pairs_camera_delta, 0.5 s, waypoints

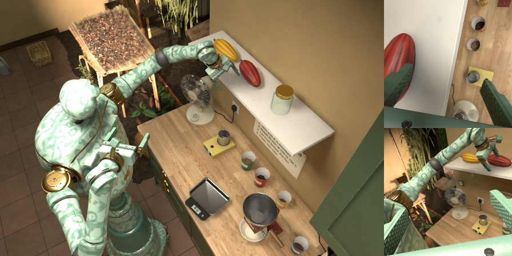R -210 22 1087, 25 -61 75, 97 16 -20, 110. L 172 -223 1494, 54 50 68, -76 63 14, 93. Camera 1787, -3 -62 -78

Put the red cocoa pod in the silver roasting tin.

R: position x=+0 y=+0 z=+0 | L: position x=+68 y=-73 z=+35 rotation rx=+8.1 ry=+4.2 rz=-0.4
